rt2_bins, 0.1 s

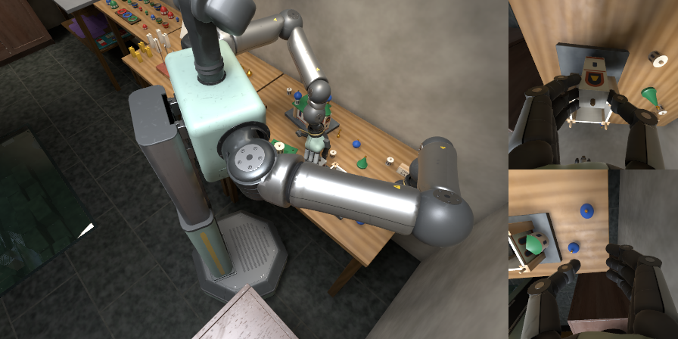R 524 -321 972, 0 0 -100, 36 -93 0, 39, tips 0 -29 145, 23 27 147, 0 28 147, -23 28 146. L 409 -22 924, 11 -25 -96, 92 39 0, 36, tips 0 27 145, 23 -26 146, 0 -27 146, -23 -25 147. Base. Camera -33 -574 1865, 16 54 -82, 93 -36 -5

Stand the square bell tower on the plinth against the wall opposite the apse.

0 128 128 128 128 128 128 175 128 128 128 128 128 128 128 128 128 128 128 128 128 128 126 128 128 128 213 128 128 128 128 128 128 128 128 128 128 128 128 128 128 128
